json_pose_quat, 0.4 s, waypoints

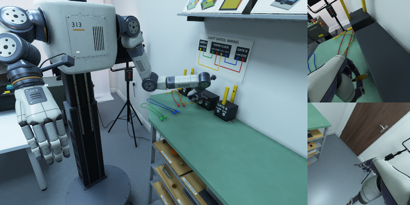R 456 -252 262, 0 0 -100, 100 0 0, 96, tips 15 -12 123, 21 106 124, 4 106 125, -13 107 122, -28 104 102. L 291 629 31, 18 22 -96, 98 -16 15, 2, tips 18 -34 106, 18 -57 108, 7 -45 62, -10 -43 56, -22 -42 50. Base. Camera 860 -307 546, -65 61 -45, 67 74 5
{"right": {"position": [0.456, -0.252, 0.262], "rotation": [0.000, -0.707, -0.707, 0.000], "gripper": 0.096, "thumb": [0.015, -0.012, 0.123], "index": [0.021, 0.106, 0.124], "middle": [0.004, 0.106, 0.125], "ring": [-0.013, 0.107, 0.122], "little": [-0.028, 0.104, 0.102]}, "left": {"position": [0.291, 0.629, 0.031], "rotation": [0.021, -0.747, -0.649, -0.141], "gripper": 0.002, "thumb": [0.018, -0.034, 0.106], "index": [0.018, -0.057, 0.108], "middle": [0.007, -0.045, 0.062], "ring": [-0.010, -0.043, 0.056], "little": [-0.022, -0.042, 0.050]}, "base": [0.000, 0.000, 0.000]}

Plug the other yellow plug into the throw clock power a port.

{"right": {"position": [0.456, -0.252, 0.261]}, "left": {"position": [0.291, 0.631, 0.030], "rotation": [0.023, -0.735, -0.664, -0.137], "gripper": 0.000, "thumb": [0.018, -0.040, 0.104], "index": [0.019, -0.051, 0.105]}}
